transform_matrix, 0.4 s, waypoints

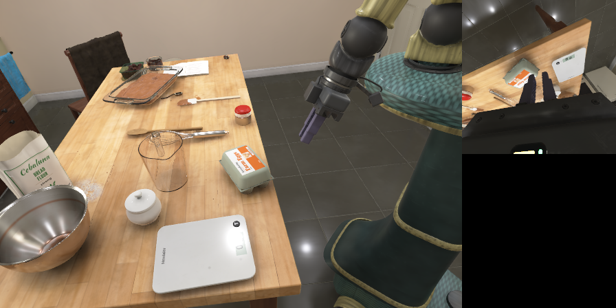R 207 404 1086, 27 33 -91, -60 80 11, 14. Camera -28 890 1461, 55 -56 -62, -76 -65 -9
matrix: -0.758 -0.596 0.266 0.207 -0.509 0.795 0.329 0.404 -0.407 0.114 -0.906 1.086; gripper: 0.014

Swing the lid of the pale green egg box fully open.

matrix: -0.416 -0.856 0.306 0.320 -0.648 0.516 0.561 0.340 -0.638 0.035 -0.769 1.004
